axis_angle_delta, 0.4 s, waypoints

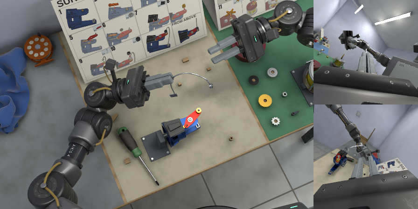R 566 -118 264, -9 99 -10, 69 14 71, 17. L 557 15 240, -25 -85 46, -79 46 40, 2. Base. Camera 152 192 1372, 29 -10 -95, -36 -93 -1

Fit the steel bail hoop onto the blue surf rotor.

right position: -1.4 4.3 1.6; rotation: 0.17 -0.89 0.43 20.3
left position: -0.5 0.2 0.8; rotation: -0.71 -0.44 -0.54 8.8; gripper: 0.0
base: 0.0 0.0 0.0
